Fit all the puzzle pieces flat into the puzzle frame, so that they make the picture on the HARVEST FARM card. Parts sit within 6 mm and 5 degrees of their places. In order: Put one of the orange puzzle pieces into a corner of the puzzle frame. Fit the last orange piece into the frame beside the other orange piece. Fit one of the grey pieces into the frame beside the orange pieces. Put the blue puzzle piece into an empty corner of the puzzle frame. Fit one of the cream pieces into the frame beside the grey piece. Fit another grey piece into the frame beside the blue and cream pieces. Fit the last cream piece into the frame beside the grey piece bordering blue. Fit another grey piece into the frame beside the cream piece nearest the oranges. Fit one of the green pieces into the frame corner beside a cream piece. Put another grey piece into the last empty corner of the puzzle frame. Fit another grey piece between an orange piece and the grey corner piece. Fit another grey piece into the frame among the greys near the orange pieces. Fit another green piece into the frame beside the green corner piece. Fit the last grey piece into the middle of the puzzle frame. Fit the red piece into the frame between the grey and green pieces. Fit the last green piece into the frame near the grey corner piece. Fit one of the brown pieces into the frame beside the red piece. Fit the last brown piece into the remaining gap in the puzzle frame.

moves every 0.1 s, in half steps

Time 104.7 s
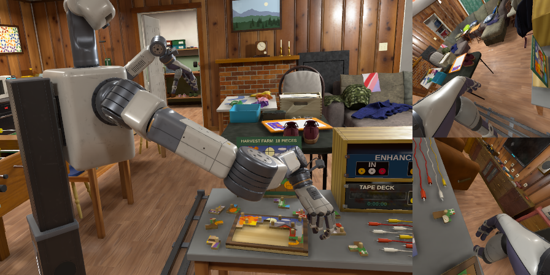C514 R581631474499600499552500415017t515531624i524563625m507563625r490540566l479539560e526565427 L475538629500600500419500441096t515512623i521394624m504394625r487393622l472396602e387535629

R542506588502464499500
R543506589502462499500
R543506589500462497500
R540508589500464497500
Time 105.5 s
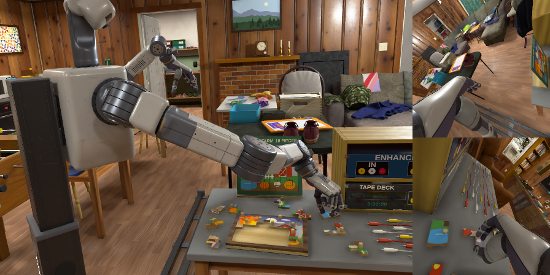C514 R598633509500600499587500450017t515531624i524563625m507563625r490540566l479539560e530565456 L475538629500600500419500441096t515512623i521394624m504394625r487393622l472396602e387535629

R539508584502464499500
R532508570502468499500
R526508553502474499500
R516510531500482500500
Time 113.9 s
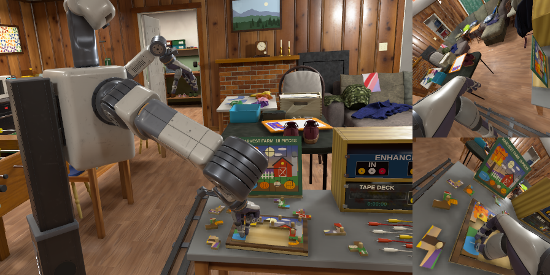C514 R525640495505600501543497590004t515537625i524555625m507554626r490542559l479541554e516552400 L475538629500600500419500441096t515512623i521394624m504394625r487393622l472396602e387535629

hold
hold
R500502500t499505498m499496498r500499501
hold
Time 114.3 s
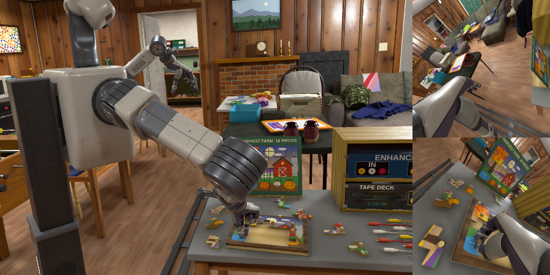C514 R525641495505600501543497590003t515536625i524555625m507554626r490542559l479541554e516552400 L475538629500600500419500441096t515512623i521394624m504394625r487393622l472396602e387535629

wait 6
R500502500t499503499i500499499m500498499
R500504500t499500500i500499500m500499500
Rt500498500i500502500m500502500
Rt500496500i500505500m500505500
R500500497t500495500
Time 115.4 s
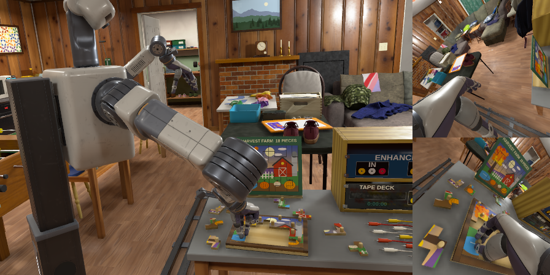C514 R525641495505600501543497590008t515535624i524558625m506557626r490541560l479541554e516553400 L475538629500600500419500441096t515512623i521394624m504394625r487393622l472396602e387535629

R499494498
R496482498500498500500t500496500
R490472501498496501500i500503500m500505500r500500502l500500502
R470472499498488501500r500500503l500498503
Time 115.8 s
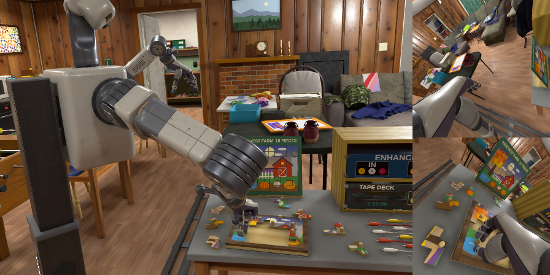C514 R523637494504600501542497591016t514530624i524561625m506561626r490541561l479541555e516550399 L475538629500600500419500441096t515512623i521394624m504394625r487393622l472396602e387535629

R451480497498480504500r499501503
R431490495498472504500m500501499r500500502l500498503
R425496495498470504500r500500502l500500502
R435500494499474506500
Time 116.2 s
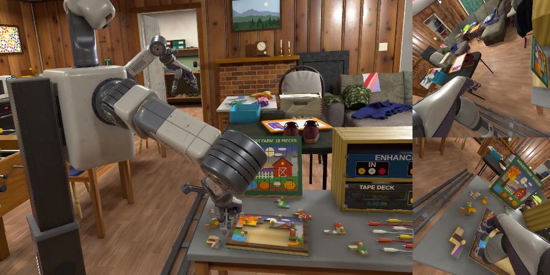C514 R509635493502600500523499597018t515530624i524563625m506563625r490541564l478539558e515548397 L475538629500600500419500441096t515512623i521394624m504394625r487393622l472396602e387535629

R452502496499480506500r500500502l500500501
R473508499500488503500r500499501l500500501
R487512500r500499501
R497516500r500499501
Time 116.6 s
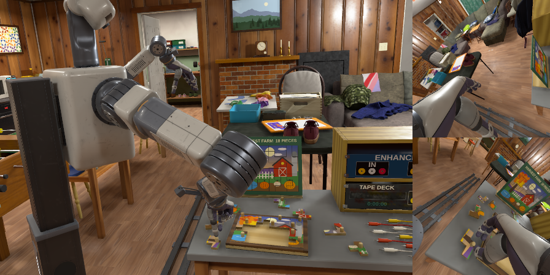C514 R504637493500600500516500599018t515530624i524563625m506563625r490541565l478539559e515549398 L475538629500600500419500441096t515512623i521394624m504394625r487393622l472396602e387535629

R500516500l501500501
R500512500
R500506500
hold
